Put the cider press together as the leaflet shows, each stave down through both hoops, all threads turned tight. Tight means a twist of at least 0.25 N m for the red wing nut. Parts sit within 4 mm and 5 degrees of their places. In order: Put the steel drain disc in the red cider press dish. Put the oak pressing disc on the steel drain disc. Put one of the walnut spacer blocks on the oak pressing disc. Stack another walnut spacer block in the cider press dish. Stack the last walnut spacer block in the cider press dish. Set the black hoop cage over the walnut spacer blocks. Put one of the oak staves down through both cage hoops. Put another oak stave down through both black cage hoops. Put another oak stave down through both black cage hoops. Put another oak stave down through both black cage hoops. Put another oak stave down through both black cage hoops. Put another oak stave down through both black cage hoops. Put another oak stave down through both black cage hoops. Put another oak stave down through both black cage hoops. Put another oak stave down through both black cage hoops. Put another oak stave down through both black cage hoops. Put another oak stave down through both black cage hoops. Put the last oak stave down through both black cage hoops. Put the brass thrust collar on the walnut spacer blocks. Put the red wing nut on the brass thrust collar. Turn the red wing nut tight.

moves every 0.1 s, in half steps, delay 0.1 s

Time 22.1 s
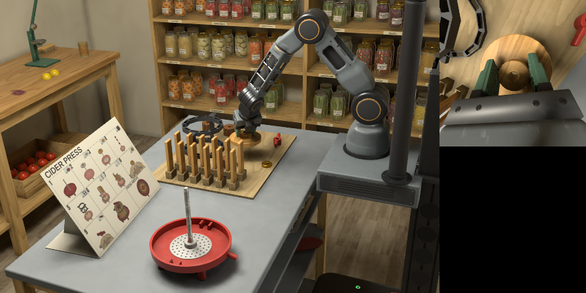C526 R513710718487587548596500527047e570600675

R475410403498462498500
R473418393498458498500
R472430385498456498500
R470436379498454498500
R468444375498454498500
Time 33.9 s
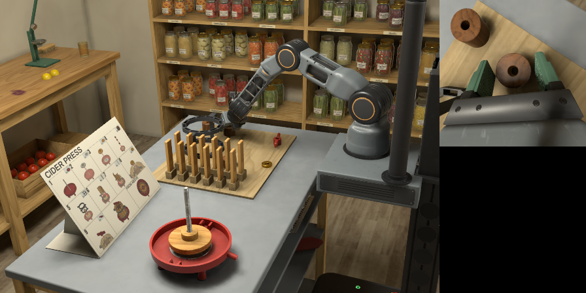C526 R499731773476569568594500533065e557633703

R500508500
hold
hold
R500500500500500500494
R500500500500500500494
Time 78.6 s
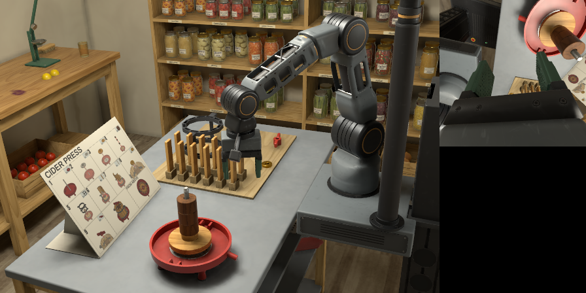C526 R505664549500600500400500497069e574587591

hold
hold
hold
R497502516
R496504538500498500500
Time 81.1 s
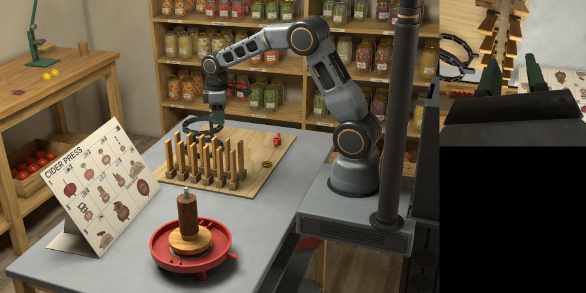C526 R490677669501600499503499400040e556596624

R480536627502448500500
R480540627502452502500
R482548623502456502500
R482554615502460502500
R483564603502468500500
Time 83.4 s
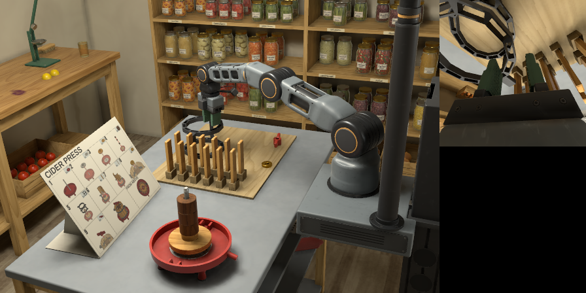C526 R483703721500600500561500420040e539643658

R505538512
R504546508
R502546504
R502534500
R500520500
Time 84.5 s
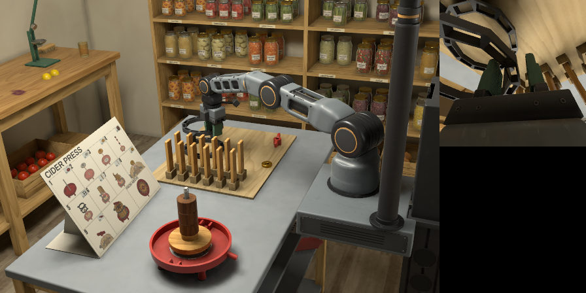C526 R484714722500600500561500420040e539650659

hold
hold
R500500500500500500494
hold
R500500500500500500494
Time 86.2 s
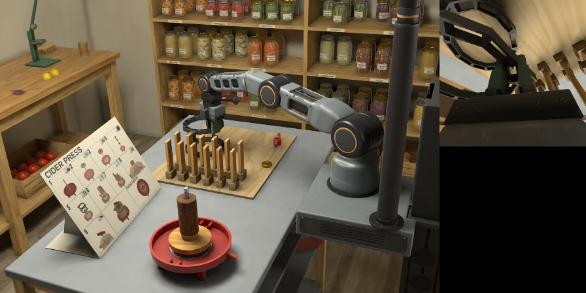C526 R484711722501600499561498420018e539649659

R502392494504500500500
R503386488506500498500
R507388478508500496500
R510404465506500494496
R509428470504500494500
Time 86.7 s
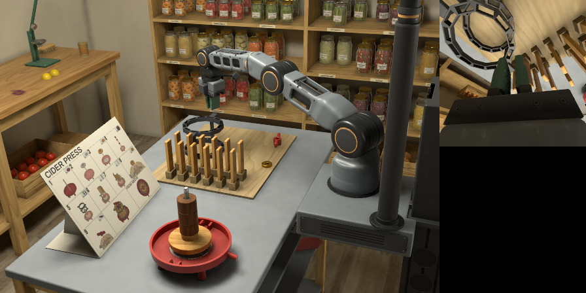C526 R485684720503600502560500420012e541635655

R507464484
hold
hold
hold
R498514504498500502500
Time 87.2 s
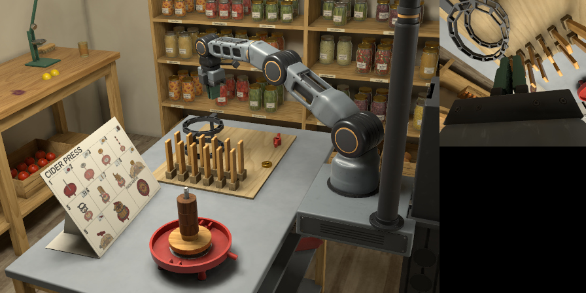C526 R486675716506600504560500420006e542627652

R496532510496500504500
R495562516494500506500
R493584522494500508535
R491598522494500508500
R489594523
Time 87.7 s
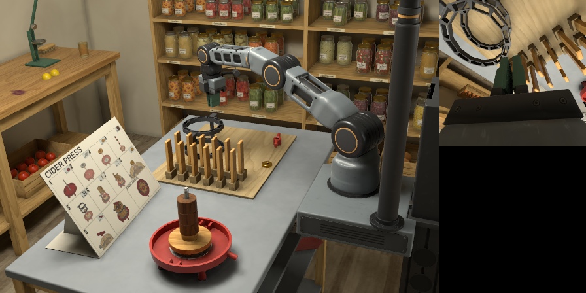C526 R485686718502600501560500420006e541633655

R493572514500502502500
R496548510502502500500
R498522506
hold
hold
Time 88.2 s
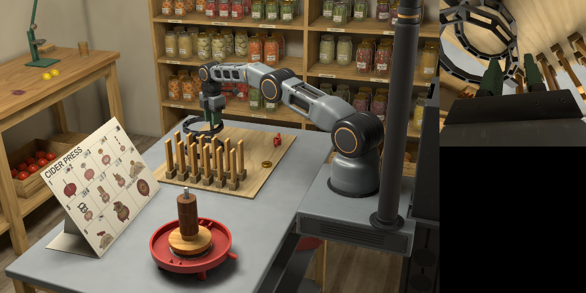C526 R484703722500600500560500420040e540645659

hold
hold
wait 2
R502500500
hold
hold
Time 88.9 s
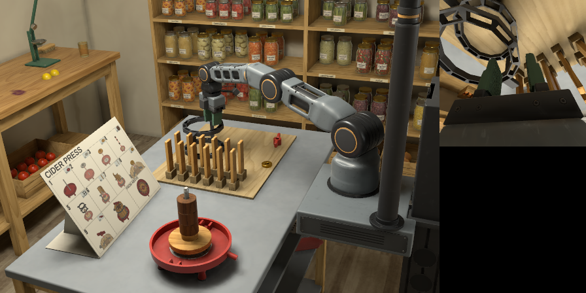C526 R484703722500600500560500420041e540644658

hold
R500504498
R500512498
R500526498500498498500
R500540498
R500544498
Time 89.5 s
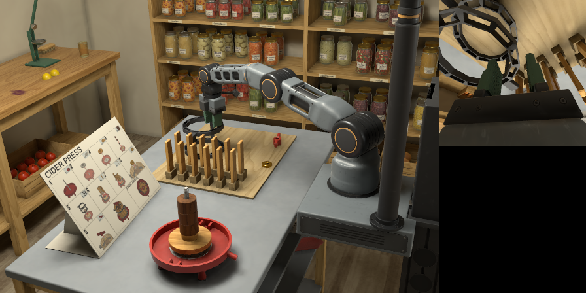C526 R484705722500600500560500420041e540645659

R500540498
R500530498
R500518500
hold
hold
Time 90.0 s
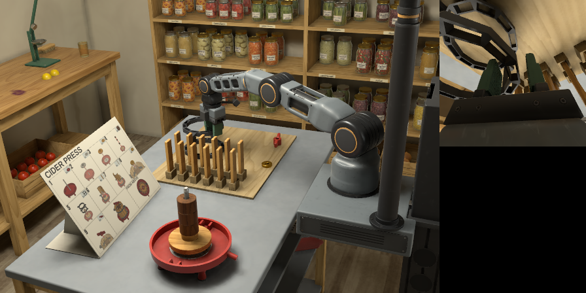C526 R484714721501600500560500420041e539648659

R500500500500500500492
hold
hold
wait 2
R500500500500500500492
hold
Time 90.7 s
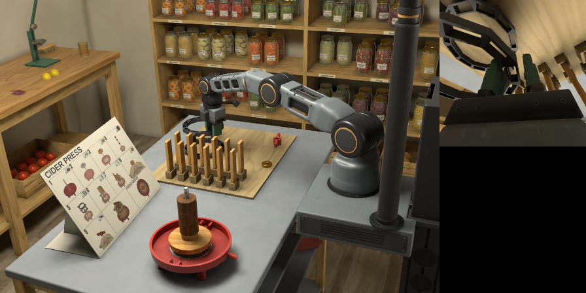C526 R484714721501600500560500420028e539648659

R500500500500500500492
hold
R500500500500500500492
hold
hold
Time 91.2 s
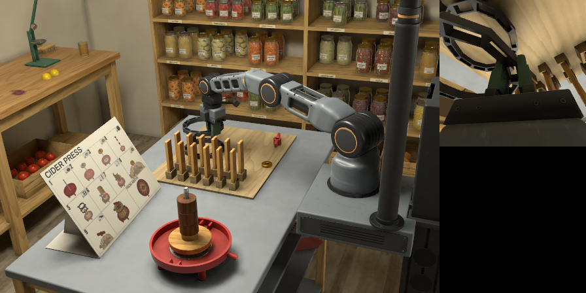C526 R484714721500600500561500420017e539648659

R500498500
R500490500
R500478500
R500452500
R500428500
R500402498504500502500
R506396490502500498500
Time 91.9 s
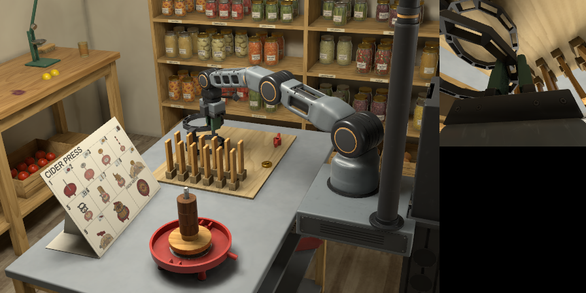C526 R484706721501600500560499420019e540644658

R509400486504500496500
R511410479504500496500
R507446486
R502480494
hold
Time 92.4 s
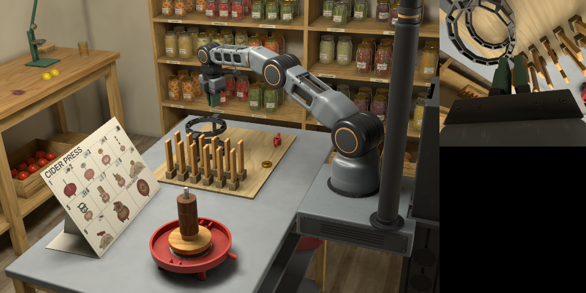C526 R486683718503600503560500420009e542631654

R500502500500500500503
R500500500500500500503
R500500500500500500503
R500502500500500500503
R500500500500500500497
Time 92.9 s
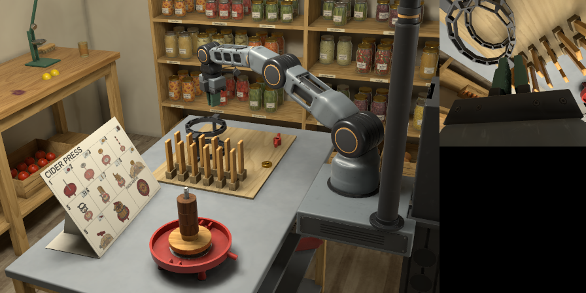C526 R486683718503600502560500420011e542631654

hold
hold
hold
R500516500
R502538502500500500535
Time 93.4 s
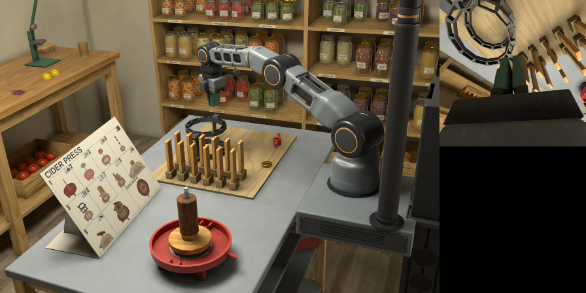C526 R486683718503600502560500420005e542631654

R502568506
R504584510498500502500
R504578508496500504500
R502552506496500506500
R502526502
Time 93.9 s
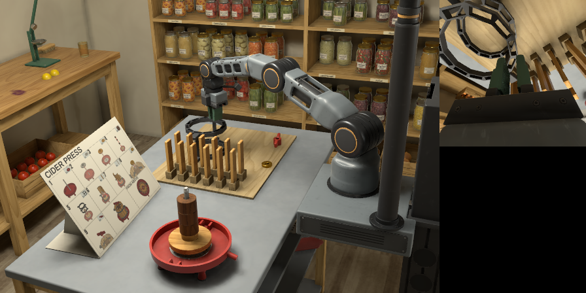C526 R487699719502600501560499420019e541635656

R500508502
hold
hold
R502504500
R502512498
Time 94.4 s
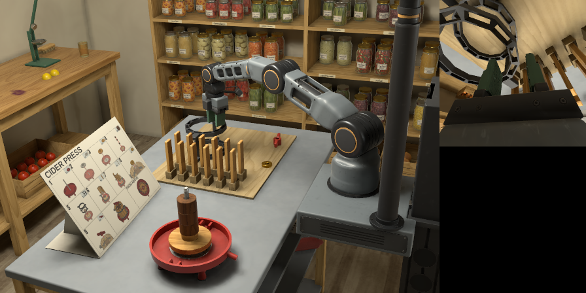C526 R487703720500600500560500420040e542636657

R500528500
R500542500500498500500
R500548500
R500544500
R500530500
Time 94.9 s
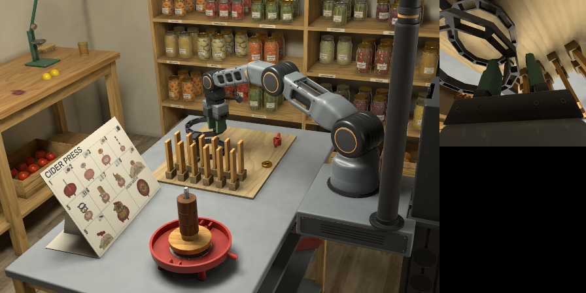C526 R487710720500600500561500421040e541639658

R500518500
hold
hold
R500500500502500500460
hold
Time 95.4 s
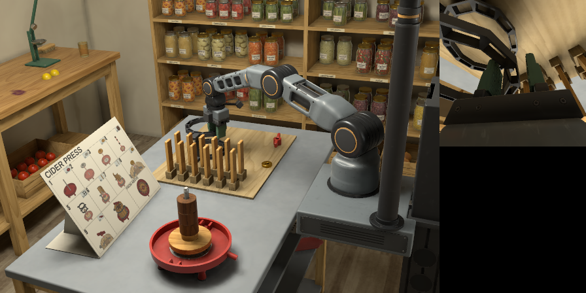C526 R487715720500600500561500421040e541641658

R500498500500500500500
hold
R500500500
hold
hold
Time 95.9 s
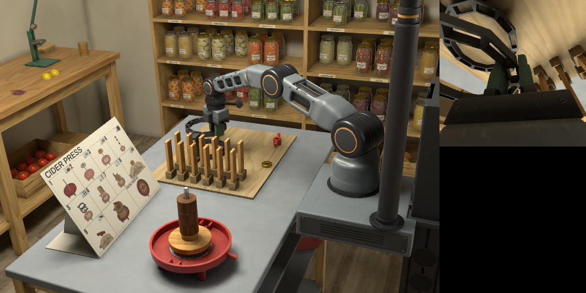C526 R487715720500600500561500421018e541641658

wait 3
R500498500
R500496500
R500488500
R500480500500502500500
R500470502
R498468502
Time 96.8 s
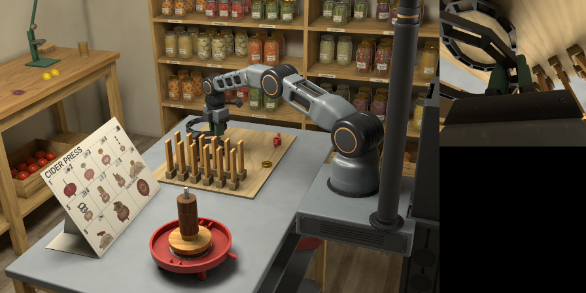C526 R487714719501600499561498421017e541640658

R498468502504500504500
R498476500
hold
hold
hold
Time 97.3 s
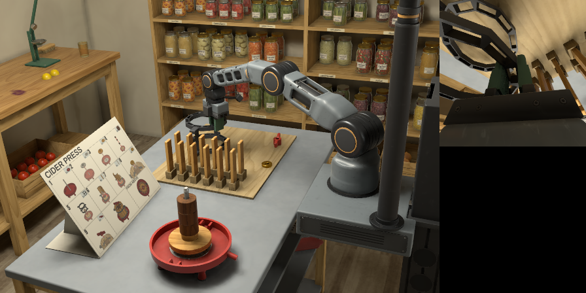C526 R487708719500600499561499420017e541638657

R500484502504500504500
R500468502
R500446500504500502500
R502426496504500500500
R502406492504500500500
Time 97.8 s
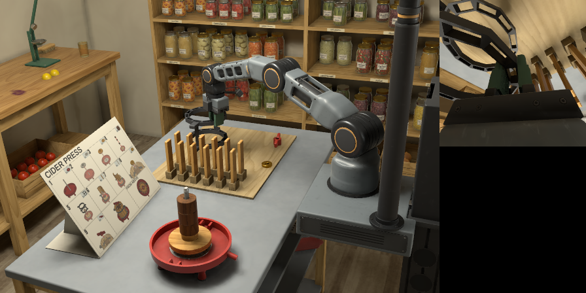C526 R487701719500600500561500420017e542635656

R503396488506500498500
R503392482506502496500
R503390474508502496500
R504394464508500496500
R506398456508500496500
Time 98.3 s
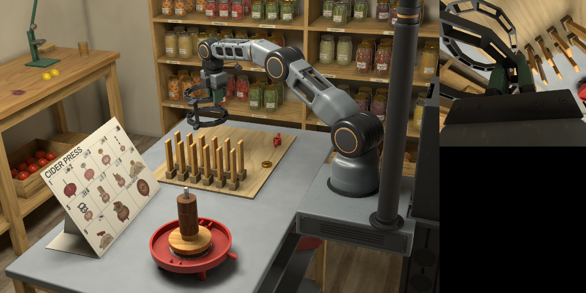C526 R488675714505600504560500420017e544624651

R505406446508500494500
R503414436508500494500
R502422424508500494500
R502430418508500494500
R502438410508500494500
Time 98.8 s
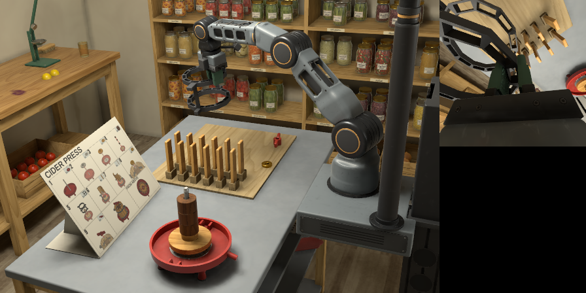C526 R489653698512599509559500420017e547610640

R499448406508500494500
R497456400508500496500
R497464400506500496500
R497470396504500498500
R495474394504500498500
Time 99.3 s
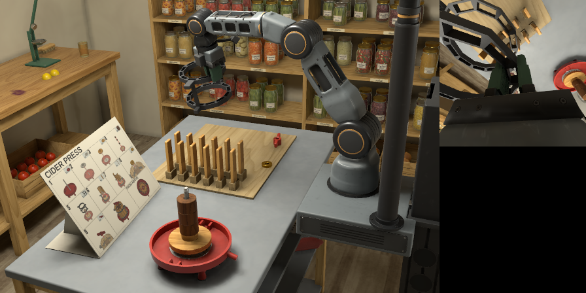C526 R489642673518598513559500419017e553598624

R493478392
R493482392
R493488394502502502500
R493490392500502504500
R491492388498500504500
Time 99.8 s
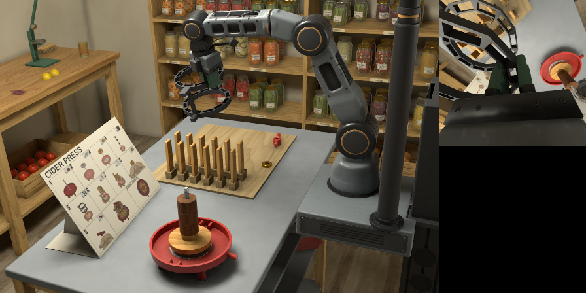C526 R487638646519597514558501419017e558592613

R491494392498500506500
R489498392498500506500
R489500390496500508500
R489502392496500508500
R489502392494500510500
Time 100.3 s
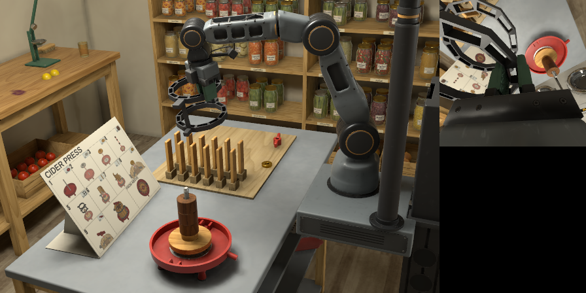C526 R484638617514598511558500419017e562590605

R489504392494500510500
R489506390494500510500
R489508392496500510500
R489510392496500510500
R489512392496500508500
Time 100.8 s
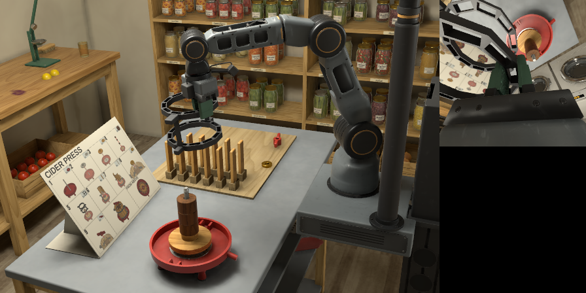C526 R481640589506600505558501418017e563589598

R489514394496500508500
R491520396496502508500
R491526396
R492534408498500504500
R492548420
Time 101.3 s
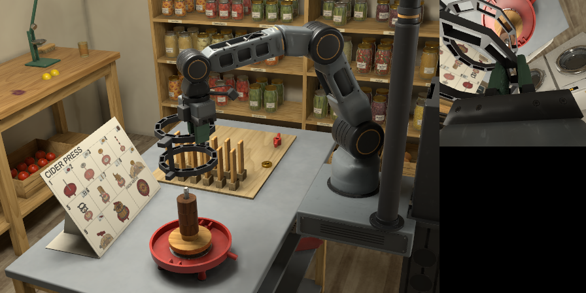C526 R479646562501600502557501418017e559592591

R495562444500500504500
R498574464
R499584484
R498588496
R498592502
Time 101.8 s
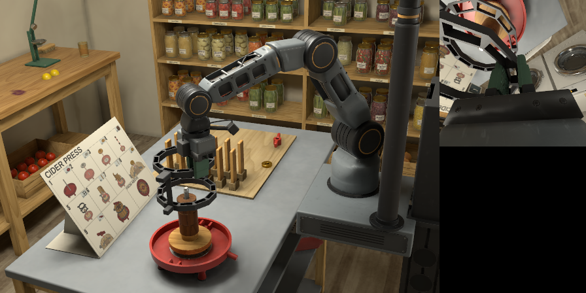C526 R478665550500600500557500418017e554595585

R500588502
R502578502
R502566502
R500546502
R500526502
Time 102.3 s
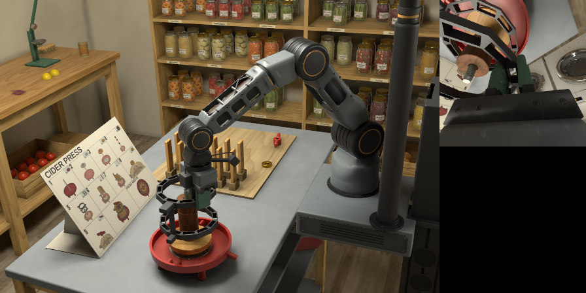C526 R478687551500600500557500418017e548599582

R500510502
hold
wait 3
R500500500
R500506500502498502500
R502516500504496504500
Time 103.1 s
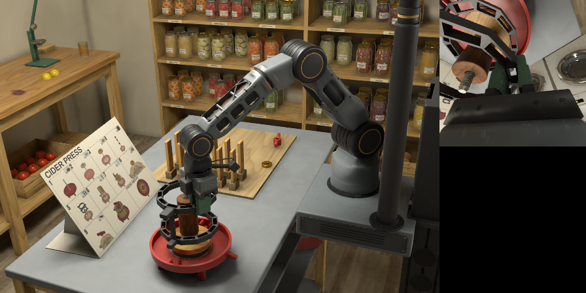C526 R477690551500600500557500418017e547601582

R502524500504496504500
R502532500
R500536500504498502500
R500534500
R502530500
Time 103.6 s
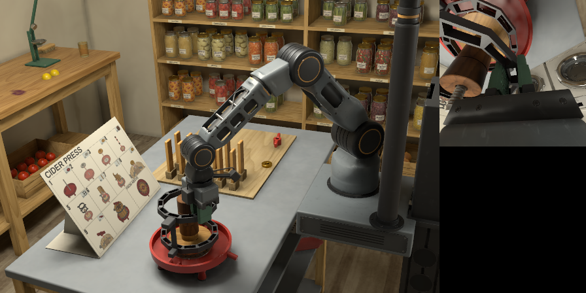C526 R478698550499600501559501419017e544603580

R500524502
R500520502
R498514502
R498506502
hold
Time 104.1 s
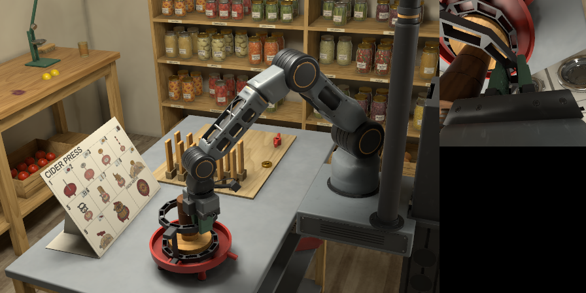C526 R478704550499600502560502420017e542605579

hold
hold
R500496500502500502500
hold
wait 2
R498500500500500500511
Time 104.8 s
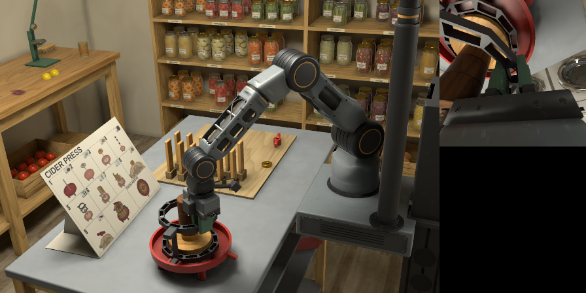C526 R478704550499600502560502420017e542605579

hold
hold
hold
R502498502
R502490502
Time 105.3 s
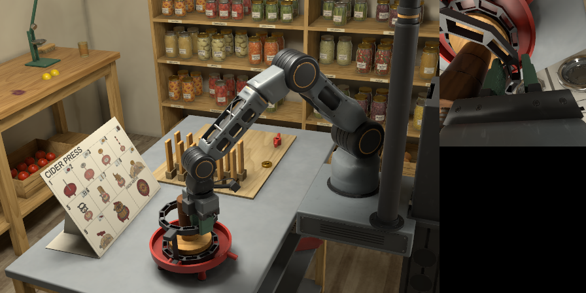C526 R478704550499600502560502420028e542605579

R502472502498504498500
R500442502498512498500
R498414508500524498500
R499392518502540498500
R498382532502556496500
